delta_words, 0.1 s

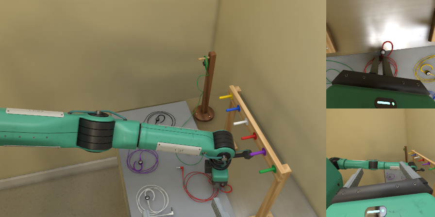R 36 483 228, -26 10 96, 96 12 25, 110. L 190 958 565, 4 100 0, -4 0 -100, 12. Camera 977, 0 72 69, 100 -1 0

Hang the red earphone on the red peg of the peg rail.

R right 0 tipaway 0 L down 5 near 1 tipaway 0
